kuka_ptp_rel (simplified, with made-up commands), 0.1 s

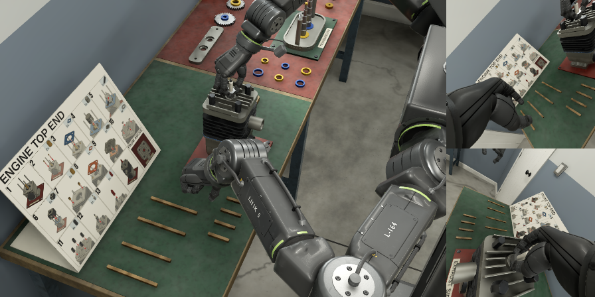R joints 115 34 -123 104 96 -32 16, 530 -49 1043, 1 0 -100, 61 79 0, 13, tips 13 25 104, 20 49 105, 7 52 105, -9 35 47, -18 34 43. L joints 124 82 -120 128 75 -59 36, 453 288 1072, 0 0 -100, -96 26 0, 14, tips 13 -20 105, 13 -58 106, 5 -36 62, -8 -34 56, -18 -33 50. Torso joints 760. Base. Camera 150 930 1954, 26 -63 -73, -92 -38 1

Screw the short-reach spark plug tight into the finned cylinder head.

R: PTP_REL {A1 0.65, A2 -0.63, A3 -0.44, A4 1.03, A5 -4.52, A6 -1.29, A7 8.12}
R: GRIP(0.0)
L: GRIP(14.1)
